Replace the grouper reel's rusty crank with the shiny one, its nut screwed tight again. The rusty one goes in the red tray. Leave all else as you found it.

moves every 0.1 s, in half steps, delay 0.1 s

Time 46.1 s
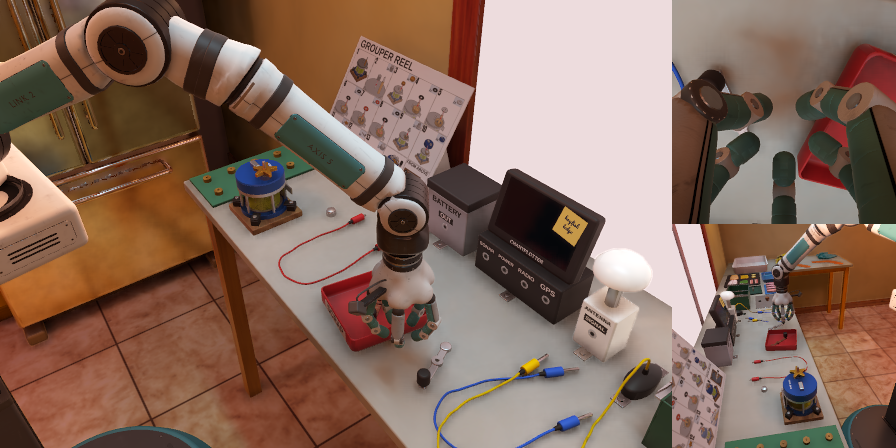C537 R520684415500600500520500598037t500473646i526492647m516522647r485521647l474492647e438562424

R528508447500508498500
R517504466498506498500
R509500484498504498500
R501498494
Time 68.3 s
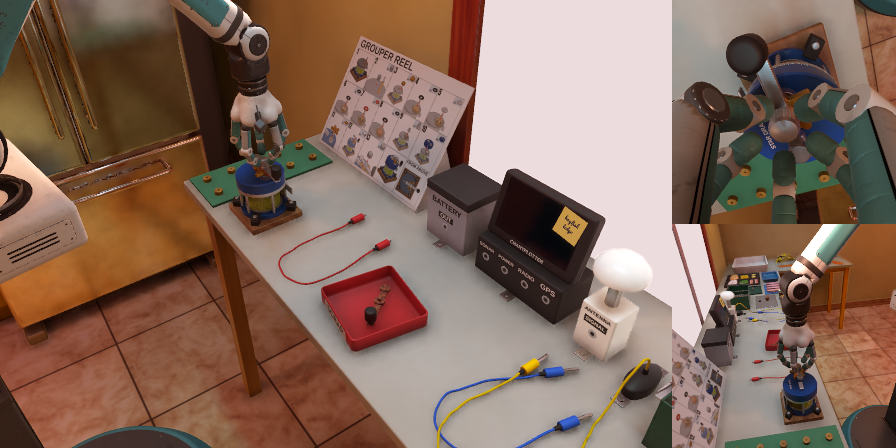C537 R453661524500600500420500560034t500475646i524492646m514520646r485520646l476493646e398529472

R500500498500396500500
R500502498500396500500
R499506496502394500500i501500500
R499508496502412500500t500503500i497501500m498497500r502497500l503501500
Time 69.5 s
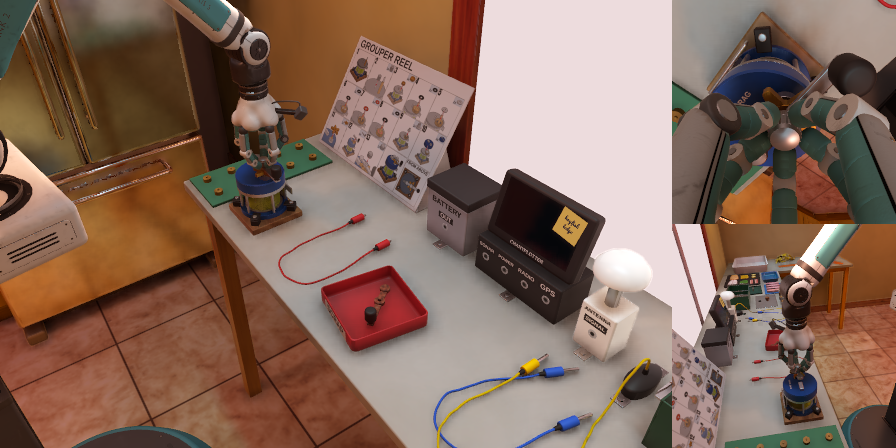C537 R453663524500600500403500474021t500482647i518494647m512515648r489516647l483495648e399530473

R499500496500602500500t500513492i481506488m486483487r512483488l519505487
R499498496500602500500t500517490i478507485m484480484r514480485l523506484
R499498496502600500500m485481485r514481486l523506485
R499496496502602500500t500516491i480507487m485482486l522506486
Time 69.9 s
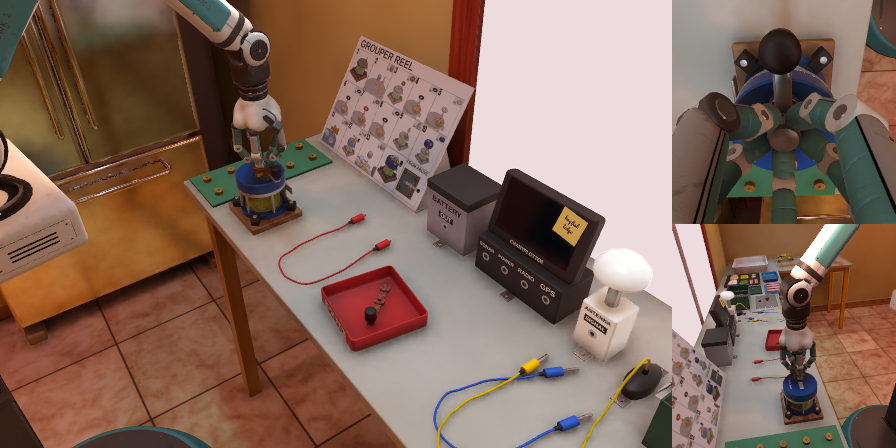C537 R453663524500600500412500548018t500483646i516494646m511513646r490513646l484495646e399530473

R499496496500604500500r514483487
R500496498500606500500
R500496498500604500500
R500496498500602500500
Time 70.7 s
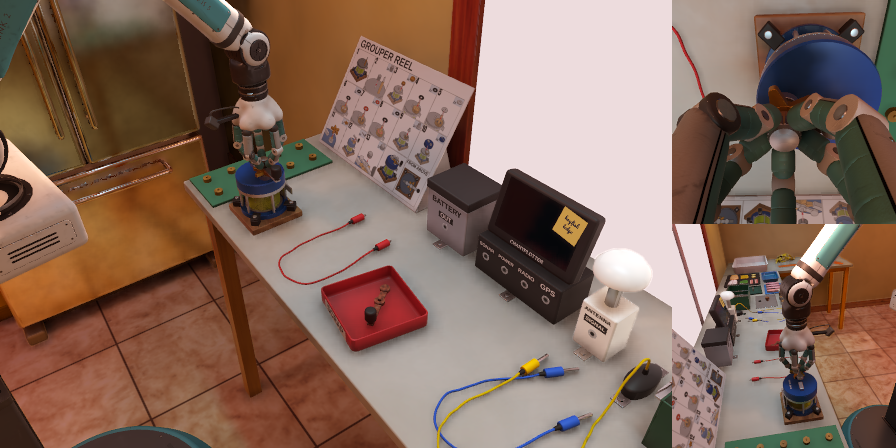C537 R453664524500600499547500588018t500483646i516495646m510513646r490513646l484495646e399530473

R500496498500604500500
R500496498500602500500
R500496498502602500500
R500496498502602500500
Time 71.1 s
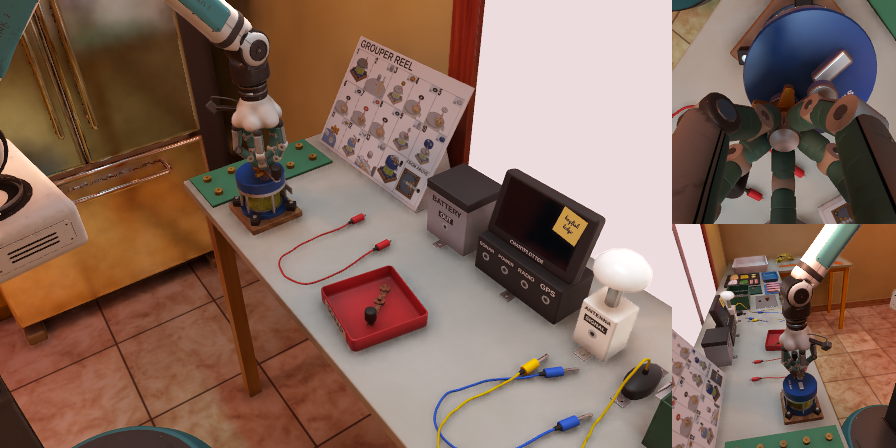C537 R453664524500600499595500530018t500483646i516495646m510513646r490513646l484495646e399530473

R500496498500604500500i479506486m484482485r515484486
R500496498500602500500t500513493i483505490m487486489r513487490l518505490
R500496498502580500500t500505498i493502497m495494497r505495497l507502497
R500496498502552500500t500499500i501500500m501500500r499500500l500499500
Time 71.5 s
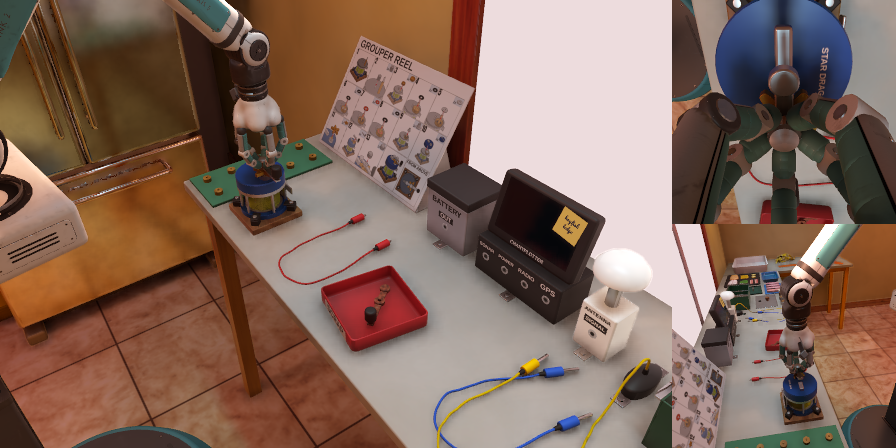C537 R453664524500600499590500456018t500483646i516495646m510513646r490514646l484495646e399530473

R500498498500526500500
Rt500499499i501500499m500501499r499500499l500500499
Rm500501499r500500499l500500499
Rt500498499i502500499m501502499r499502499l498499499
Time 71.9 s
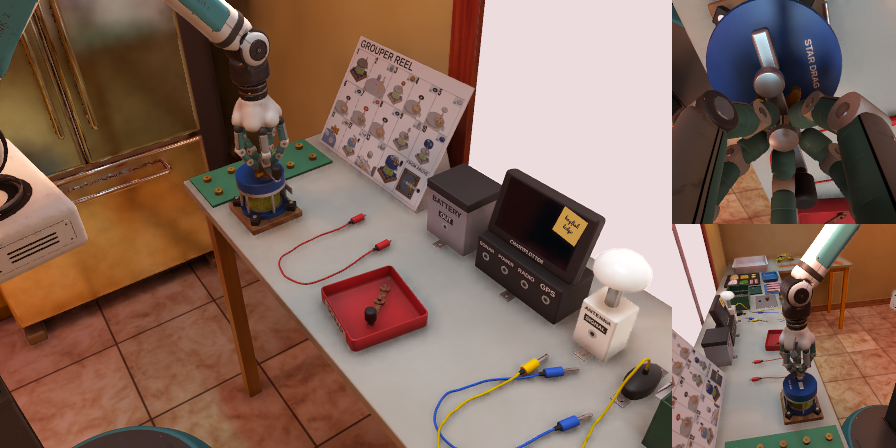C537 R453663524500600500581500442023t500481646i518494646m512515646r488515646l482495646e399530473

Rt500495500i505499500m503505500r497504500l495498499
R499494496500494500500r497505501l494497500
R499488496500478500500t500497501i503499501r498503501l496498501
R499484496500454500500l498499501
R500488498500426500500i501499501
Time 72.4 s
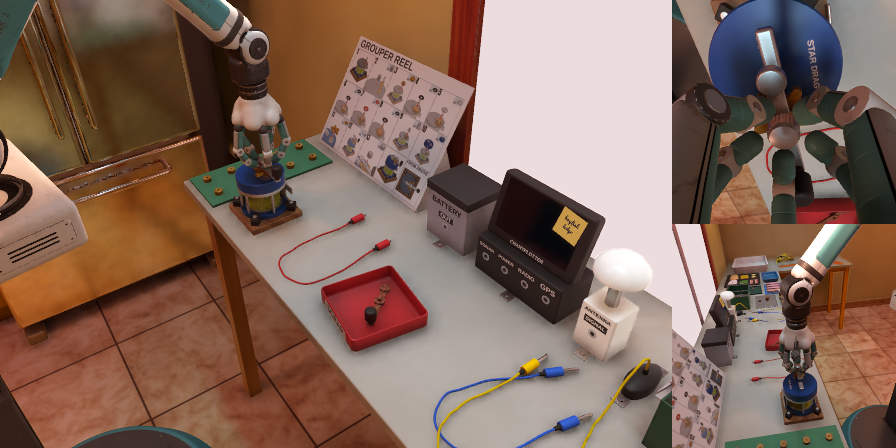C537 R453663524500600499583499445032t500476646i522493646m514519646r486519646l478493646e399530473

R500492498500406500500
R500494498500400500500
R499496496500398500500
R501498496500396500500
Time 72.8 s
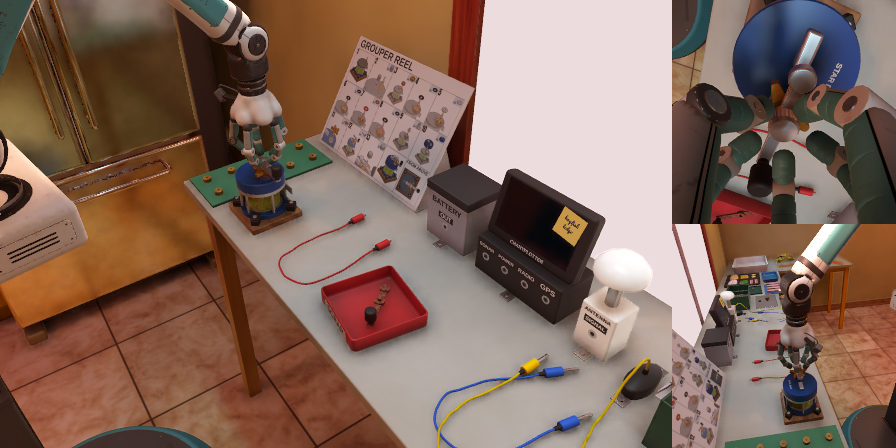C537 R453661524500600500599500510033t500476647i523492647m515520646r486519647l476492646e398529472

R502498498500396500500
R500498498500396500500
R500498498500398500500
R500498498500400500500
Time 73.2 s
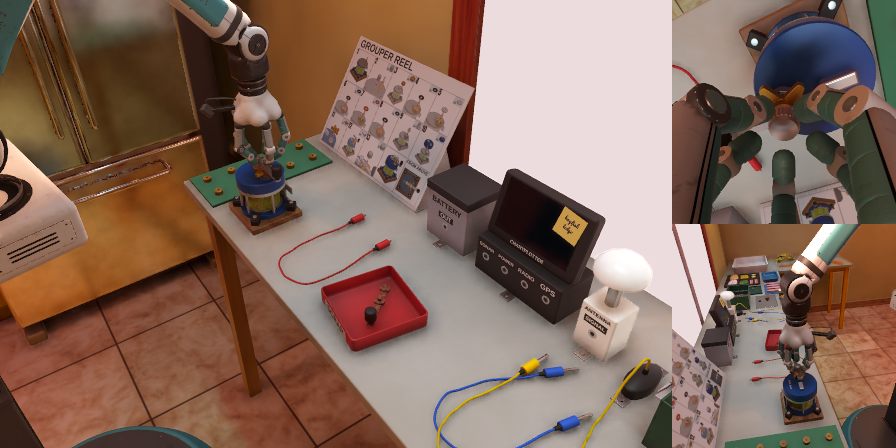C537 R453661524500600500570500571033t500476647i523492647m515520646r486519647l476492646e398529472

R500500498500400500500
R499500496500398500500
R499498496500398500500
R500496498500396500500
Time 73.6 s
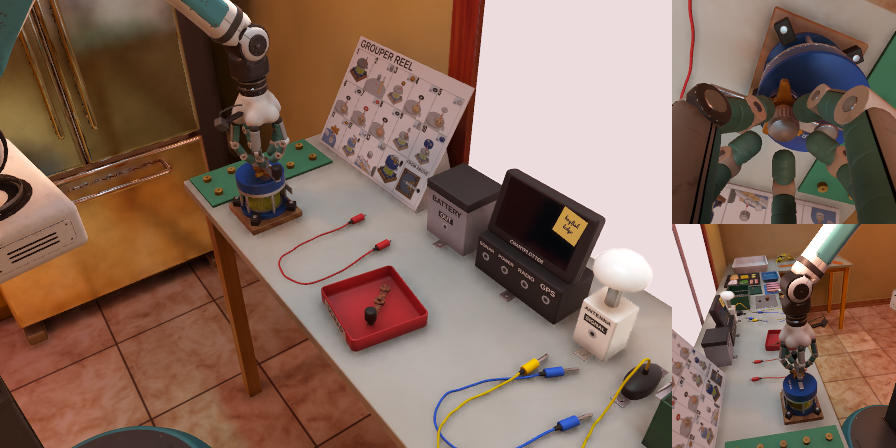C537 R453661524500600500492500600033t500476647i523492647m515520646r486519647l476492646e398529472

R500498498500396498500
R500498498500396498500
R500498498500398500500
R500498498500398500500
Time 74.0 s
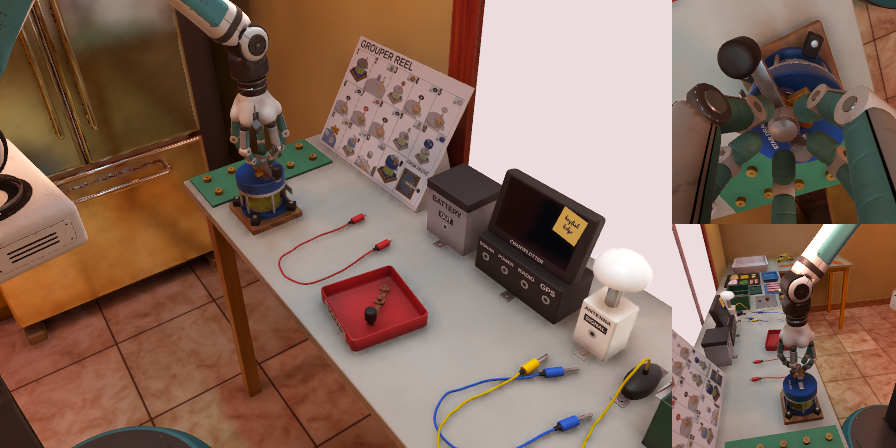C537 R453661524500600500424500564033t500476647i523492647m515520646r486519647l476492646e398529472

R499500496500398500500
R499502496500398500500
R499506496500396500500t500501500
R502508498500416500500t500504500i496501500m498497500r503497500l504502500
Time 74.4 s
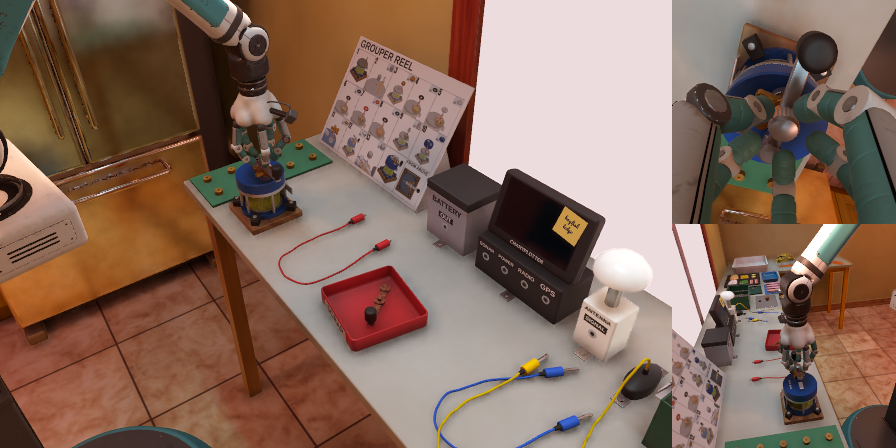C537 R453661524500600500400500493033t500476647i523492647m515520646r486519647l476492646e398529472

R500510498500446500500t500505500i495502500m497497500r503496500
R499508496500472500500t500505500m497497500r503496500l505502500
R499502496500488500500t500505500i495502500m497496500r503496500l505502500
R499498496502508500500t500505500i495502500m497496500r503496500l505501500
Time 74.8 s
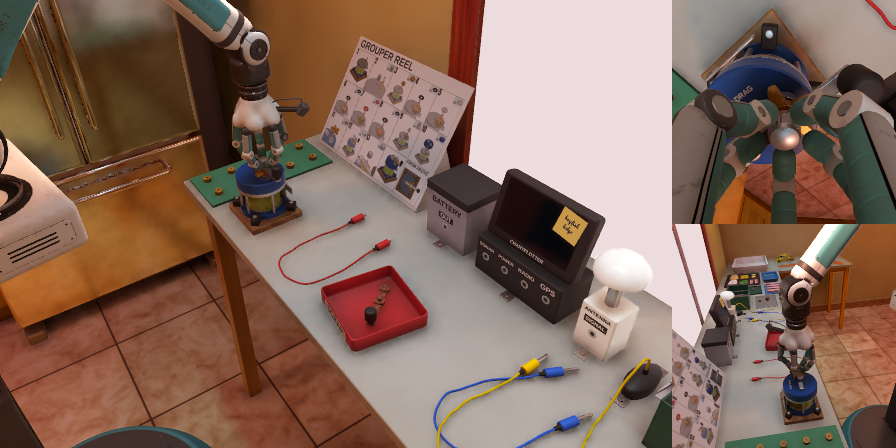C537 R453663524500600500414500449025t500480647i519494647m513517646r488516647l480494647e399530473

R500498498502528500500t500500499i495502500m497496500r500499500l505501500
R499498496500556500500t500502499i498501499m499499499r501498499l502500499
R499500496500584500500t500509495i489504493m494492494r507490493l510503494
R500500498500600500500t500516492i481506488m489485489r512483488l519506488
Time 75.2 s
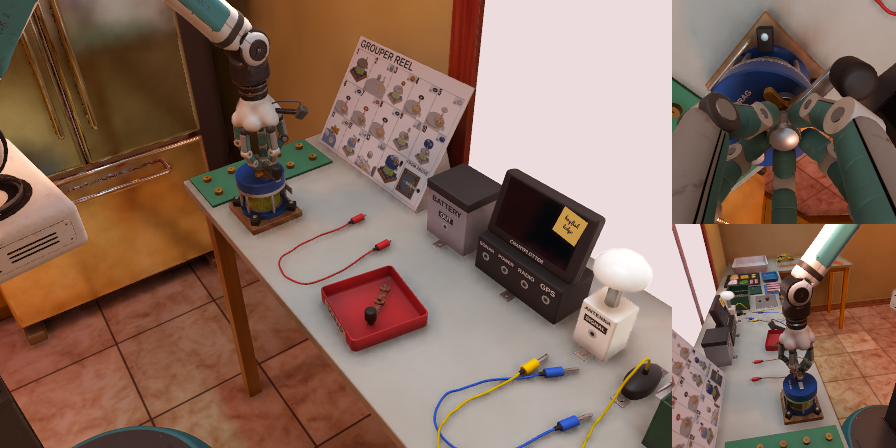C537 R453663524500600500405500469022t500481647i517494648m511515647r489516648l483494648e399530473

R500498498500604500500t500519490i476508484m486481486r515479484l524507484
R500498498500604500500i477507485m486482486l523507485
R500498498500604500500t500517490
R499498496500604500500r514480485
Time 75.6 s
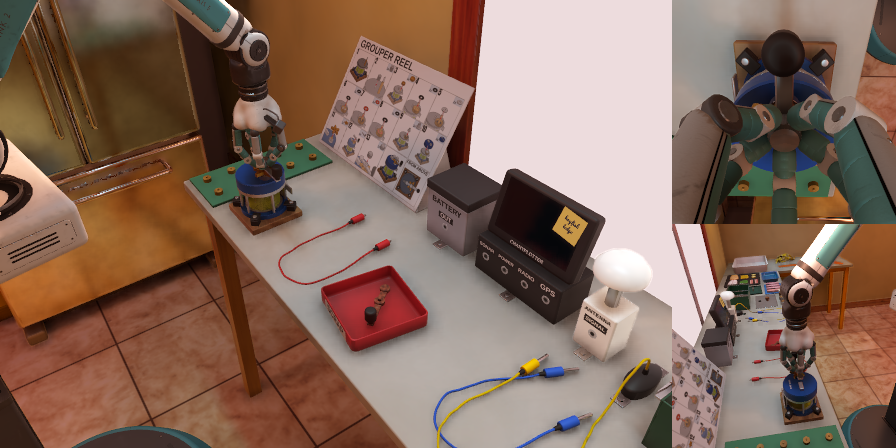C537 R453664524500600500410500543018t500484647i516495646m511514646r490514646l484495646e399530473

R500498498502604500500
R500498498502604500500
R500498498502604502500
R500498498500604502500
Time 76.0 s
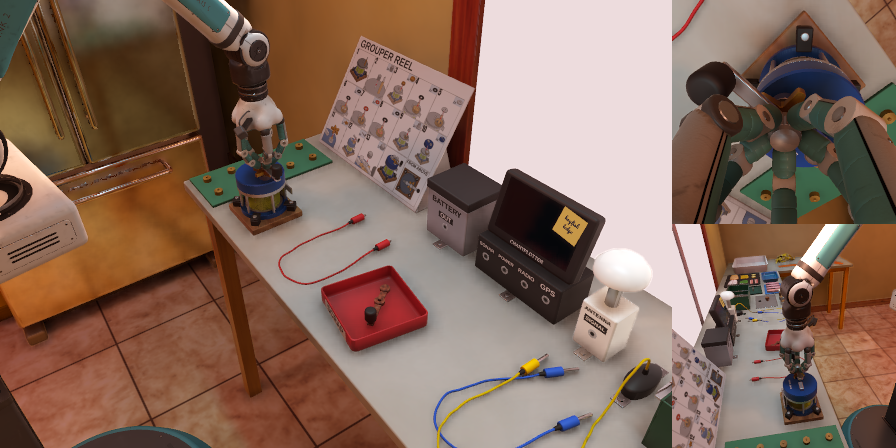C537 R453664524500600500467500595018t500484646i516495646m511514646r490514646l484495646e399530473

R500498498500606500500
R500498498500604500500
R500498498502604500500
R500498498502604500500
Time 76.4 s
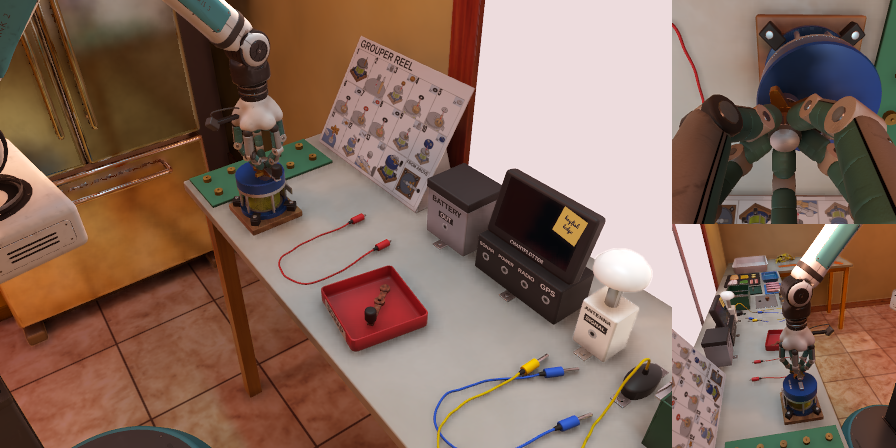C537 R453664524500600500535500594018t500484646i516495646m511514646r490514646l484495646e399531473

R500498498500604500500
R500498498500604500500
R500498498500604500500
R500498498502604500500m485483486r515481485l522506486
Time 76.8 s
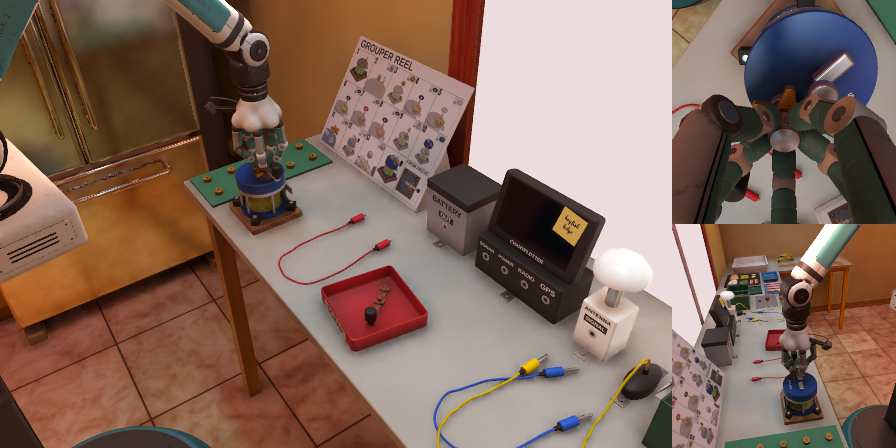C537 R453664524500600500595500532018t500484646i516495646m511514646r490514646l484495646e399530473

R500498498502606500500
R502498498500604500500t500515491i479506487m487484488r513483487l520505488
R502498498500584500500t500507496i490503495m494493495r506492495l509502495
R500498498500558500500t500500499i499500500m501500500r499500500l500501500
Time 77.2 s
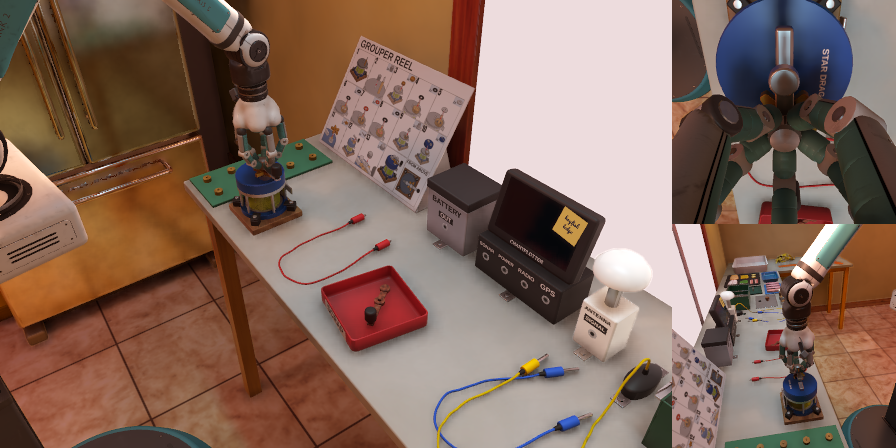C537 R453664524500600500593500464018t500484646i516495646m510514646r490514646l485495646e399531473

R500498498500532500500t500499500i501500500l499500500
Rm500501500r499500500
Rt500500499i501500499m500501499r500500499l500499499
Rt500499499i502500499m501502499r499501499l499499499
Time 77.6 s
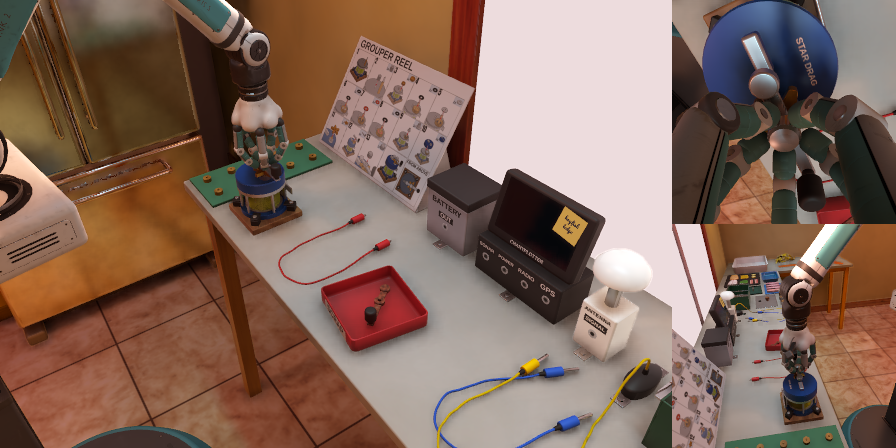C537 R453664524500600500573500432022t500482647i518494647m512515646r489516647l482495647e399531474

Rt500494499i506498499m503505499r497504499l495498499
R499494496502494500500t500493500i505498500m503505501r496505500l494497500
R499486496500480500500r497503500l496498500
R499484496500460500500t500499501m500501501l498499501
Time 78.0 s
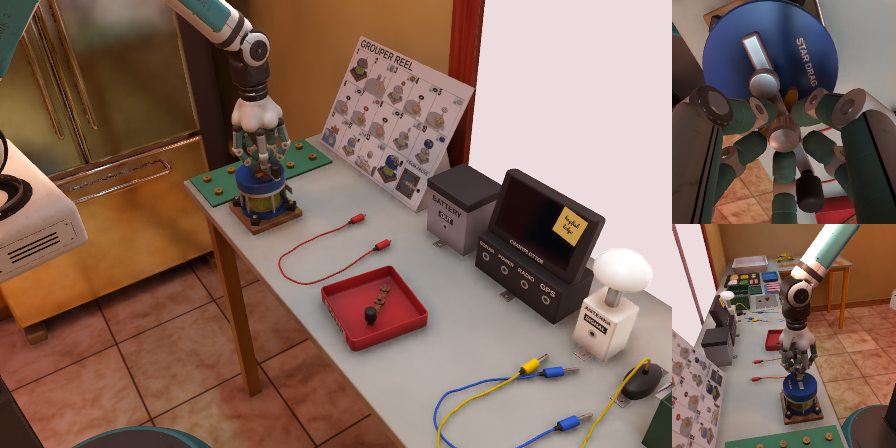C537 R453663524500600500575500433030t500477646i522493646m514519645r487519646l479493646e399530473

R500486498500430500500
R502490498500408500500
R502494498500400500500
R500498498500398500500
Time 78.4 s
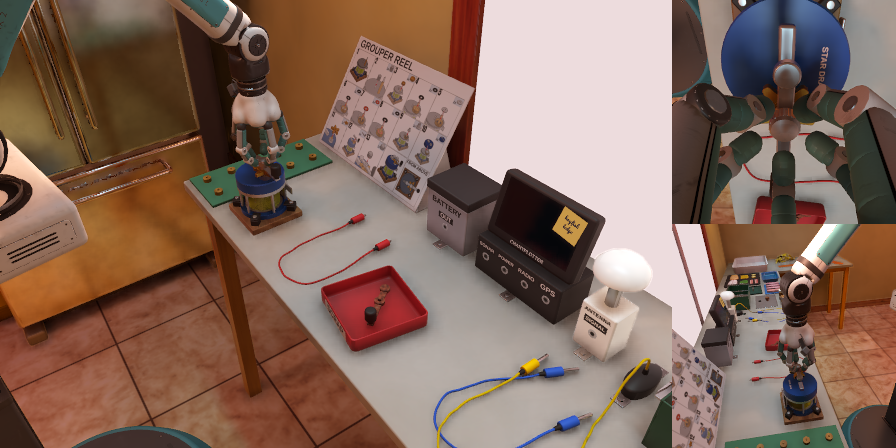C537 R453661524500600500597500476033t500476647i523492646m514520646r485520646l477492647e398529472

R500498498500398500500
R500498498500398500500
R499498496500400500500
R499498496500400500500
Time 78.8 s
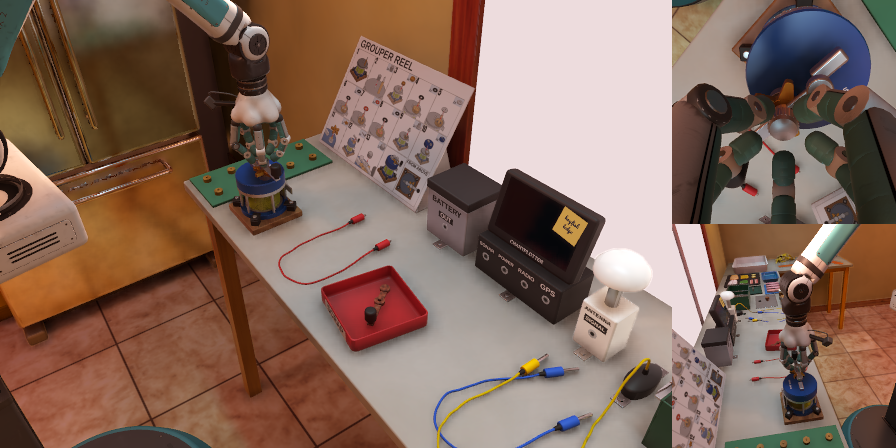C537 R453661524500600500591500542033t500476647i523492646m514520646r485520646l477492647e398529472

R500498498500398500500
R500498498500398500500
R500498498500400500500
R499498496500400500500
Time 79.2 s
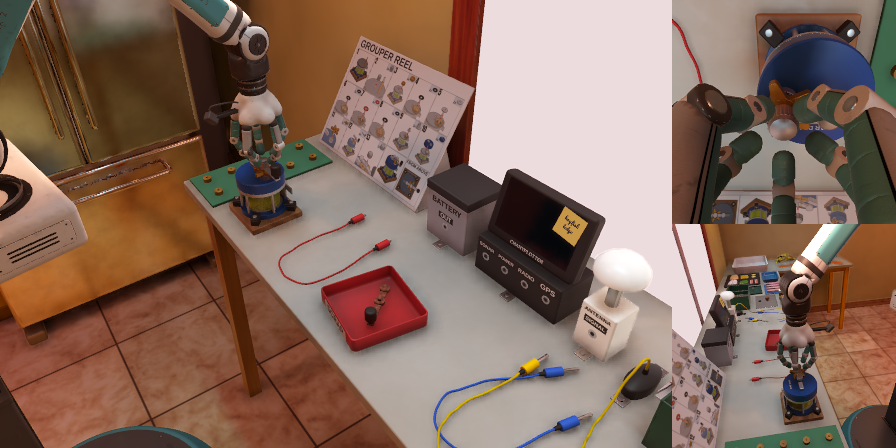C537 R453661524500600500527500596033t500476647i523492646m514520646r485520646l477492647e398529472

R499498496500398500500
R502498498500398500500
R502498498500400500500
R499502496500400500500
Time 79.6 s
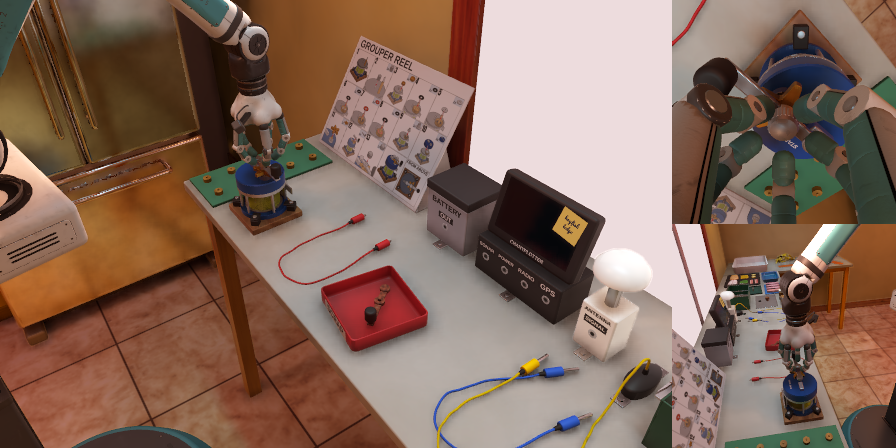C537 R453661524500600500452500588033t500476647i523492646m514520646r485520646l477492647e398529472

R497510497500398500500
R500514498500408500500t500503500i498501500m499498500r501499500l503501500
R500512498502436500500t500506500i496501500m498496500r503497500l505502500
R500506498502464500500m497496500
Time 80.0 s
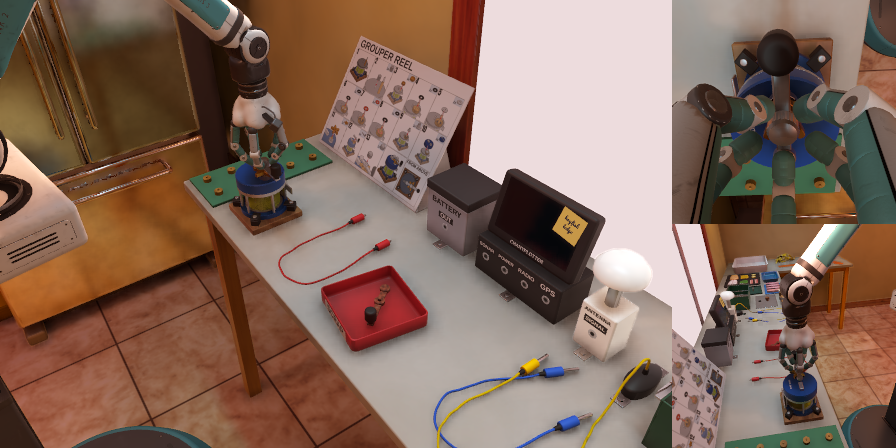C537 R453663524500600499406500533032t500476647i523492646m514519646r485520646l477492647e399530473

R499500496500484500500t500506500i496501500m497496500r502497500l505502500
R499498496500500500500t500506500i496502500m497496500r502497500l505502500
R500498498500518500500t500500499i496502500m497496500r502497500l505502500
R500498498500542500500i495502500m500500499r502497500l501500499
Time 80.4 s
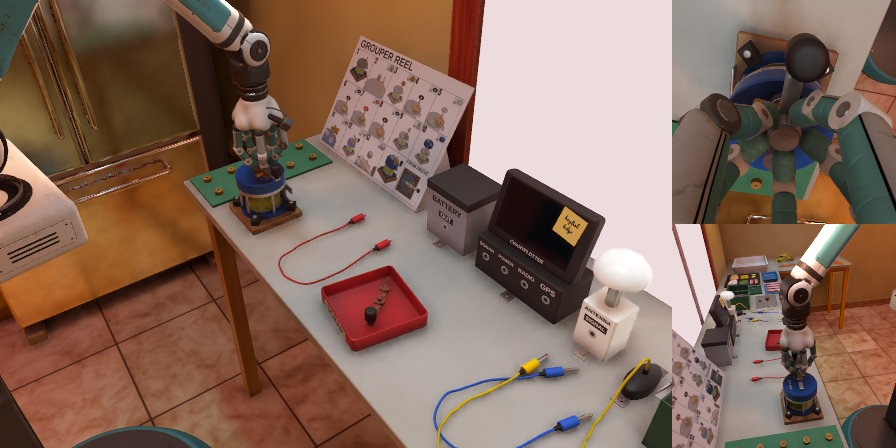C537 R453663524500600500401500517023t500482647i519494646m511516647r488517646l482494647e399530473

R497500497500574500500i500500499m500500499r503496500
R499500496500596500500t500505498i496502497m496496497r502498498l506501497
R500498498500602500500t500512495i487505492m490487493r507490493l517505492
R500498498500604500500t500519490i477508485m484479485r512482485l526507484
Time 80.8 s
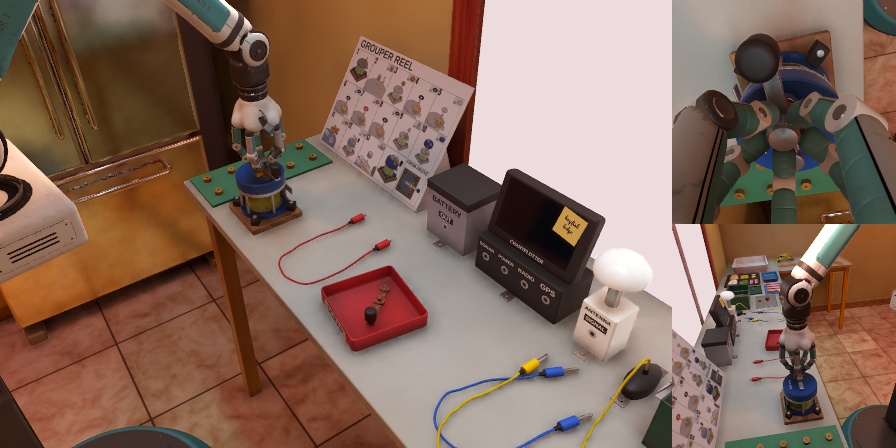C537 R453664524500600500422500563021t500481646i517494647m512515647r490515647l482495647e399530473

R500498498500604500500t500520488i474509482m482477481r514479483l529507480
R500498498502604500500i475509483
R500498498502604500500
R500498498500604500500l529505481
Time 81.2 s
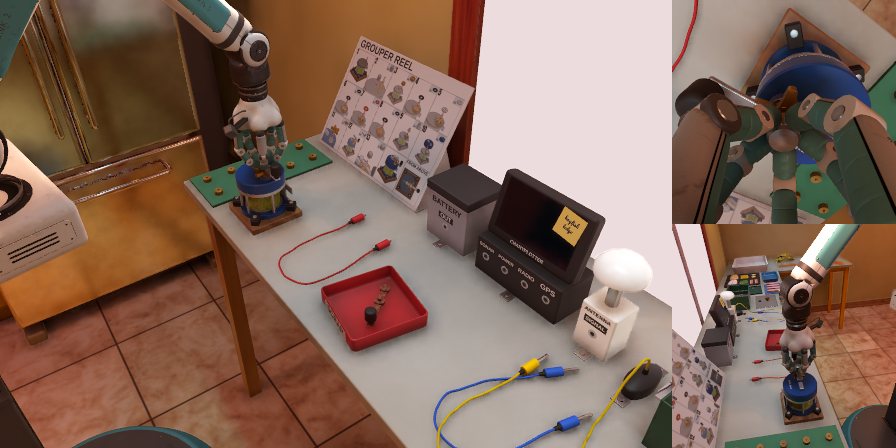C537 R453664524500600500490500599017t500483646i515494646m511512646r490514645l484497647e399530473

R500498498500604500500t500519489
R500498498502604500500
R500498498502604500500
R502498498500604502500
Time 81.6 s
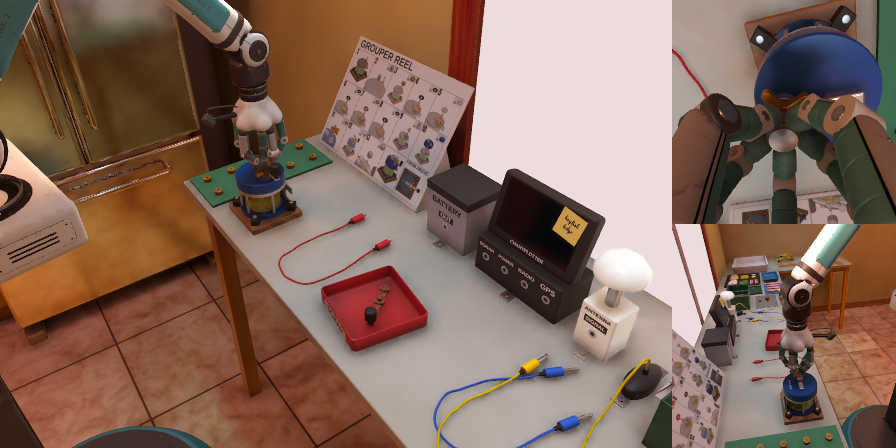C537 R453664524500600500563500577017t500483646i515494646m511512646r490514645l484496647e399530473

R500498498500604502500i477510484m481479481r513479484l529504481
R499496496502604500500
R499496496502604500500
R499498496500604500500
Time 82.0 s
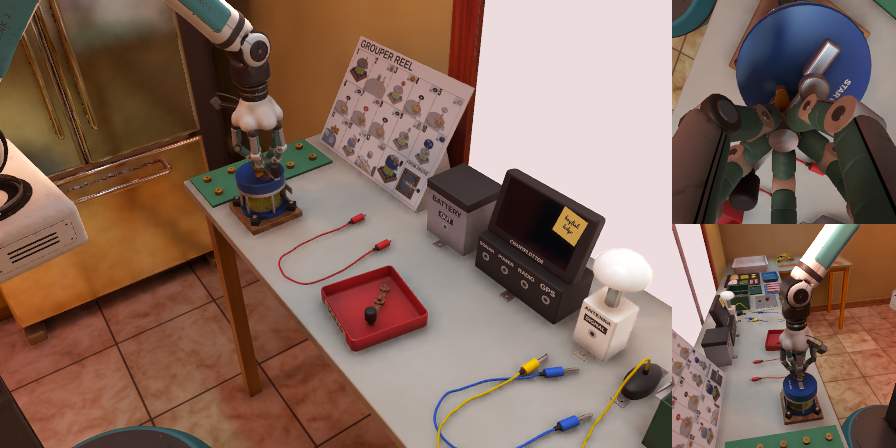C537 R453664524500600500598500520017t500483646i515495646m511513646r490514645l484496647e399530473

R499498496500604500500
R499496496500604500500
R499496496500604500500
R499498496500594500500
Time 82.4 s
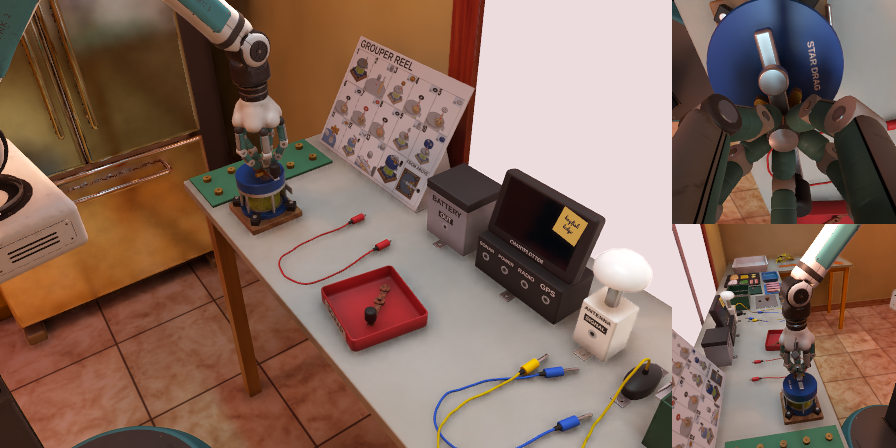C537 R453664524500600500577500436017t500483646i515495646m511513646r490514645l484496647e399531473

R499496496500568500500
R500496498500540500500m480479481r513480485l529504481
R500496498500518500500l530503481
hold
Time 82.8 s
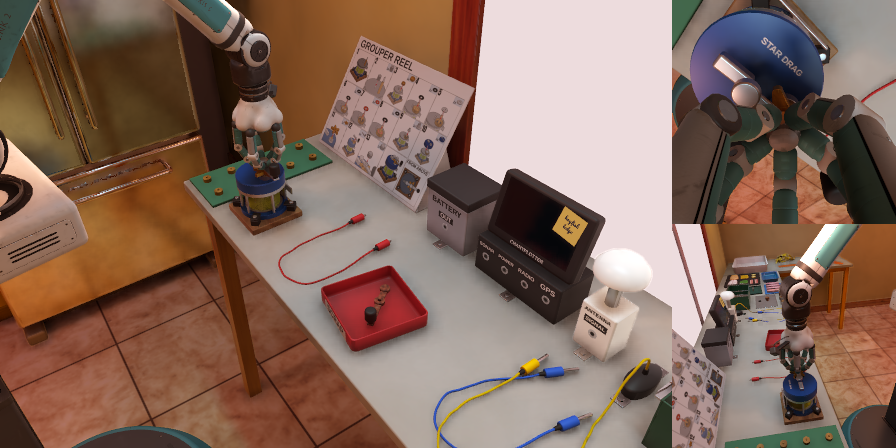C537 R453664524500600500537500407017t500483646i515494646m511512646r491514645l484497647e400531474

Ri477512484m479479480r510479485l530501481
hold
hold
hold
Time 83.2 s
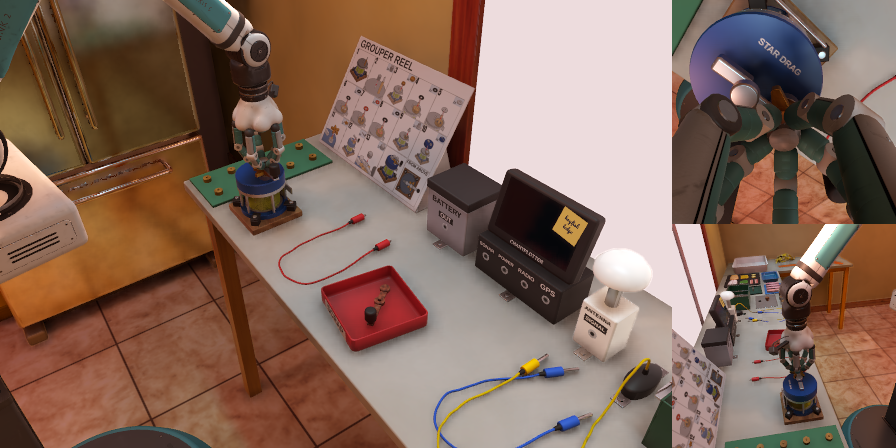C537 R453664524500600500533500406017t500483646i515493646m510513646r491514645l484497647e400531473

Ri477513483r510478485l530500480
hold
hold
R500496498502542498500
R500496498502584500500
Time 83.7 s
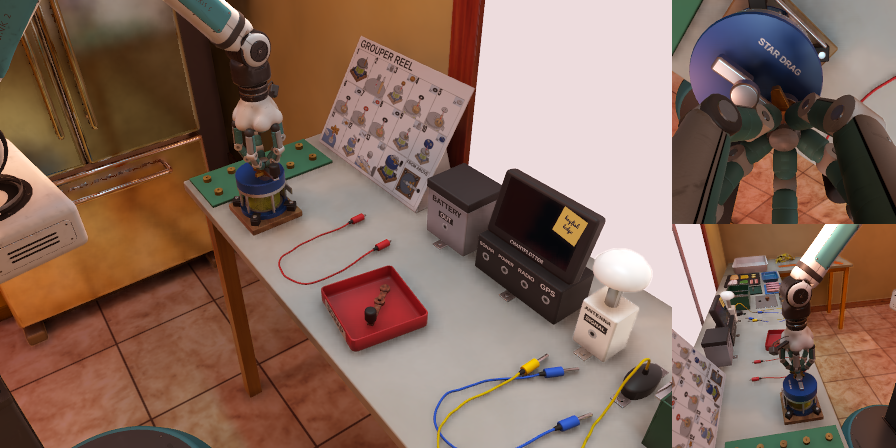C537 R453664524500600500533500406017t500483646i515494646m510513646r491514645l484496647e400531474

R500496498500598500500i477513483m480478479r509478485l530499480
R500494498500592500500
R500494498500558500500i478517483m478480479r506477485l531497480
R502496498500522500500i479519483m476481479r504474485l529502481
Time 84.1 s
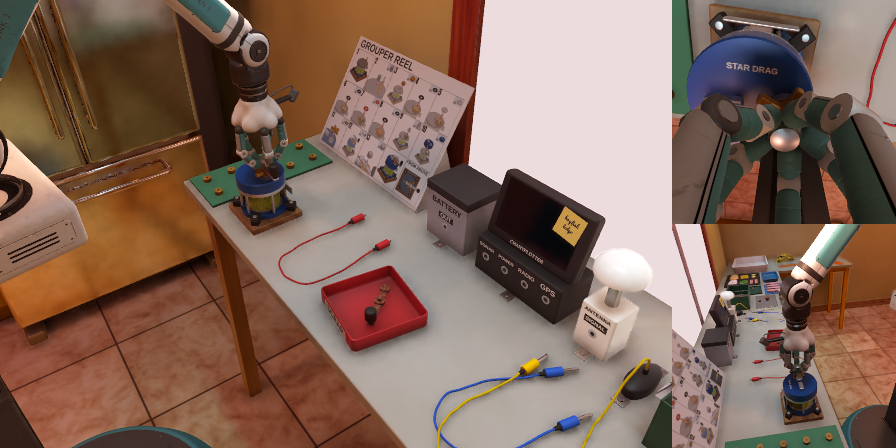C537 R453664524500600500470500405018t500484646i514491646m513511646r494516645l485494646e399530473

hold
Ri481520484m475482479r502472485
R500496498500506500500
R499496496500526500500i481521484m474482479r501471484l530500481
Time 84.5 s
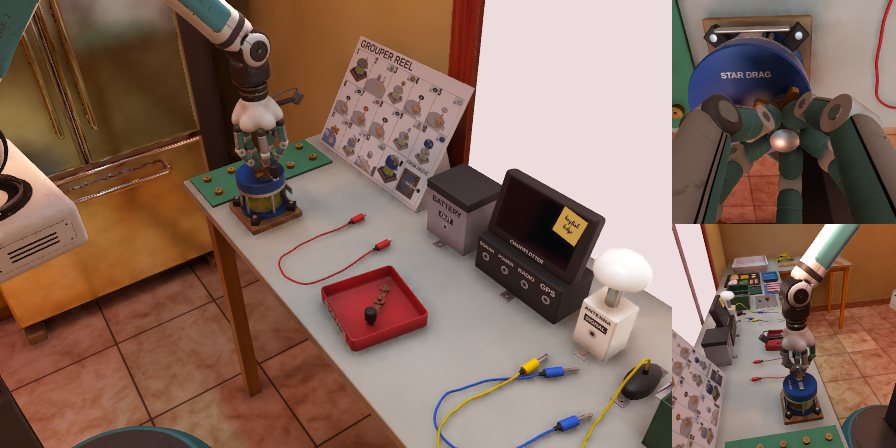C537 R453664524500600500461500408018t500484646i514492646m513511646r494517645l484495647e399531473

R499496496500542500500
R498496498500532500500i480515485m475484480r500470483l531499480
R498496498500514500500
Rt501518489i481514485m474485481l532499479
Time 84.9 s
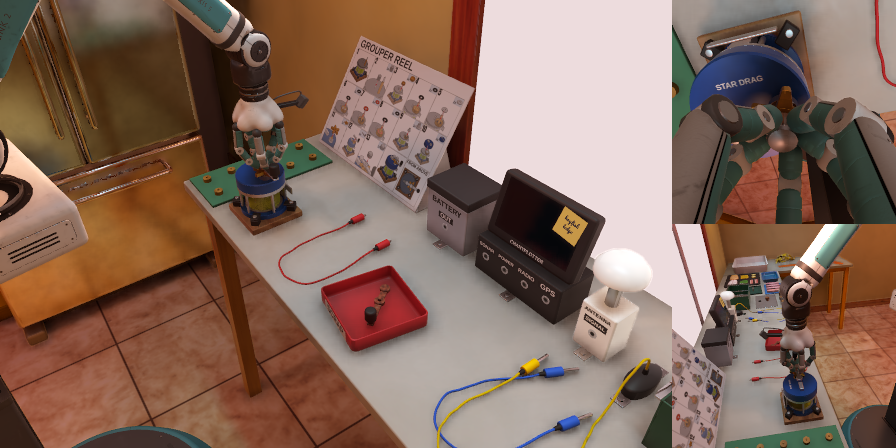C537 R454664524500600500443500418017t500484646i515496646m513510646r494517645l483495647e400531473

hold
Rt501514492i485511490m482486486r502476487l524503486
R498496498500500500500t500505498i495504497m493496496r501493497l509500496
R498496498500496500500t500499500i500501500m500501500r499500500l500499500
Ri501501500r499500500l500498500
Rm499501500r498500500l500498500
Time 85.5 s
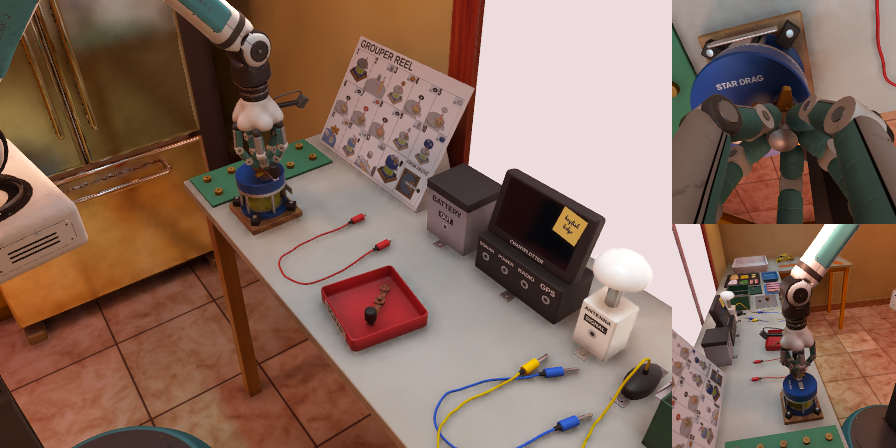C537 R454664524500600500445500417019t500483647i516495646m514510646r495518646l482497648e399530473

Rt500499499i501501499m499501499l499498499
Rt500497499i502500499m500502499r497501499l497498499
R498496498500498500500t500493500i506499499m501507499r494504500l493497499
R500490498500484500500t500495500i507498500m501508500r492503500l495498500
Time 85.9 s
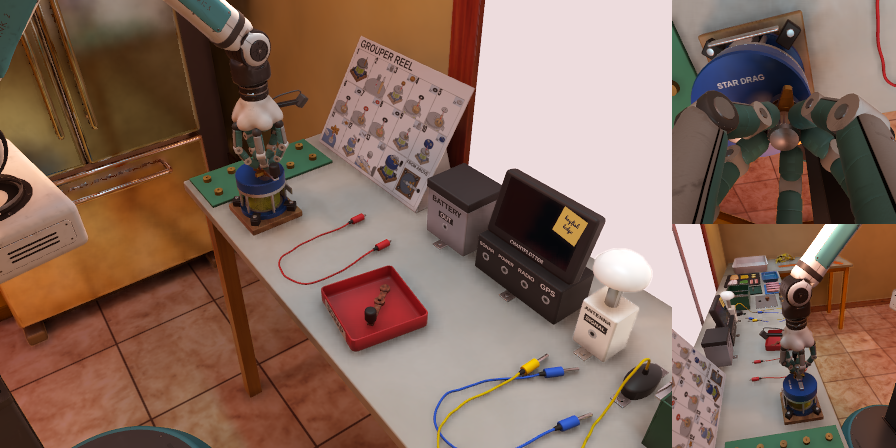C537 R453663524500600500445500417023t500481646i518495646m515512646r493519646l481495647e399530473

R499484496500464500500i505498501m500508501r494502501l497499500
R499486496500436500500t500499500i502499501m500504501r497499501l500499500
R500490498500410498500m499501501
R502492498500398498500
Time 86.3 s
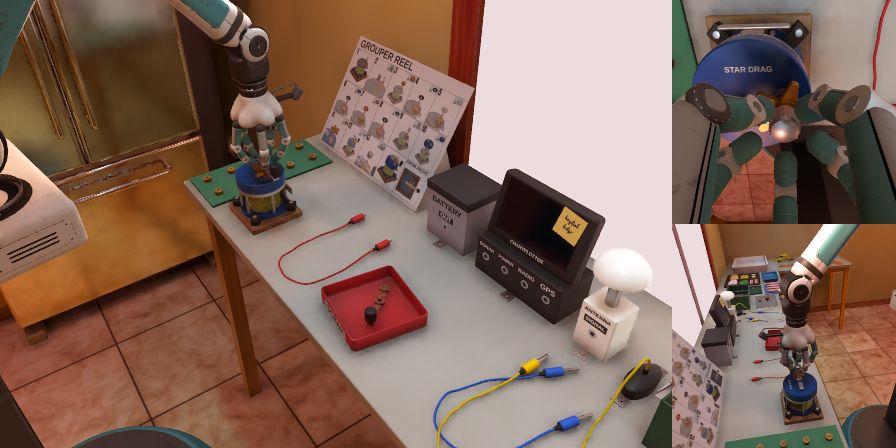C537 R453661524500600500462500407034t500476646i524493646m515520646r486521646l476493647e398529473

R500496498500396500500
R499506496500396500500
R502514498500398500500i499500500m499499500r500499500l501501500
R502512498500418500500t500504500i496501500m497496500r502496500l504502500
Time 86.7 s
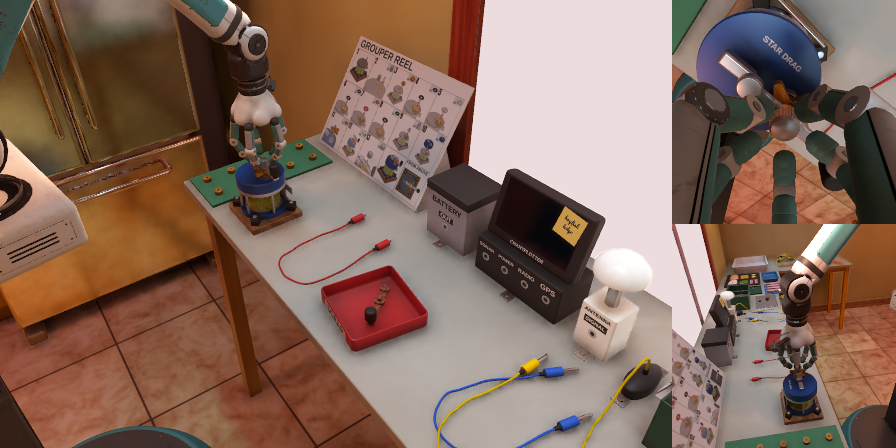C537 R453661524500600500546500411033t500475646i524493647m515520647r486520647l476492647e398529473

R499508496500446500500i495501500r503496500l505502500
R497504497500470500500t500504500i495501500m497495500r503496500l505502500
R500500498500488500500t500504501i495501500m496495500r503496500l506502500
R500498498500506500500t500504501i495502500m496495500r503496500l506502500
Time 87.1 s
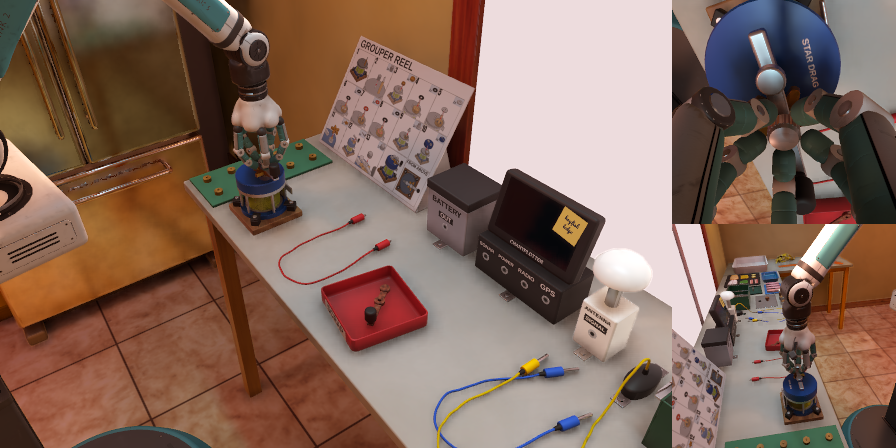C537 R453664524500600500580500440025t500479646i520494647m512516647r488517647l480494647e399530473

R499498496500524500500t500505500i495502500m499499499r503495500l501500499
R500498498500550500500t500502499i497501499m497496498r502497499l504501498
R500498498500578502500t500509494i487505492m490488491r508488492l515504491
R499498496502592502500t500516490i479508485m484481485r512480485l523507486
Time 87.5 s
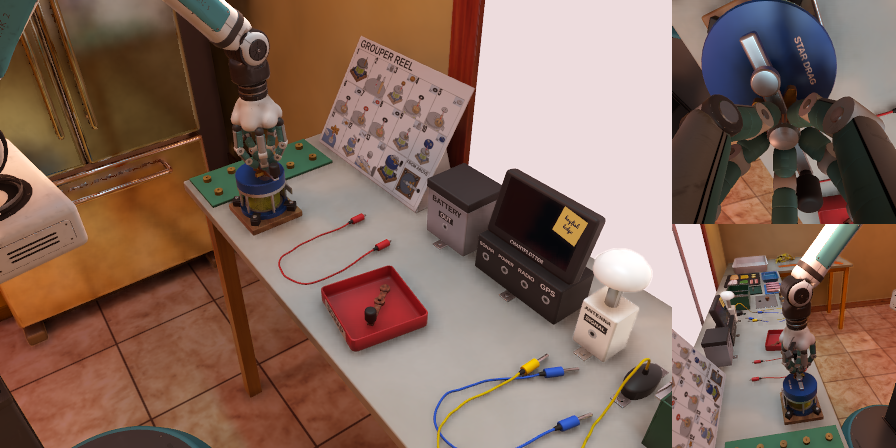C537 R453663524500600500572499431021t500482648i517494648m511515648r490515648l482495648e399530473

R499498496502594500500t500517490i477509484m482480483r512477483l526506484
R500496498500576500500i480512486m480484485r509477485l525502485
R500496498500552500500t500517490i480516484m476485483r507474484l528497484
R500496498500530500500t500519489i479518483m473486482r505472483l529494483
